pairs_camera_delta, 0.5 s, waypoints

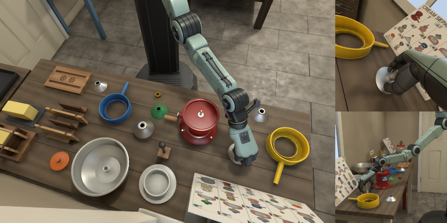R 304 168 816, 7 49 87, 31 82 -48, 39, tips 20 27 148, 31 85 150, 8 85 150, -13 49 79. Base. Camera 847, -6 -46 -88

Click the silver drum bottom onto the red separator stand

position x=+0 y=+0 z=+0 grip=-15 thumb thumb_x=-1 thumb_y=+7 thumb_z=+0 index index_x=+0 index_y=-10 index_z=+0 middle middle_x=+0 middle_y=-8 middle_z=+0 ring ring_x=+0 ring_y=+0 ring_z=+0
